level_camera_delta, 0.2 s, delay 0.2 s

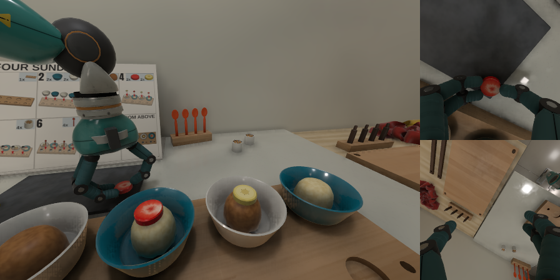R 452 -125 181, 12 97 23, -72 25 -65, 112, tips 0 -65 145, 12 64 147, -12 63 147. L -168 199 235, 1 100 0, 73 -1 69, 23, tips 0 22 129, 12 -19 131, -12 -17 130. Base. Head -13 22. Camera 221, 0 37 93, 100 0 0

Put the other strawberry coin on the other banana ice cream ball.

R500500500500500500501t500500500i500500500m500500500 L500479500500500500486t500497499i500503498m500502499 E500500
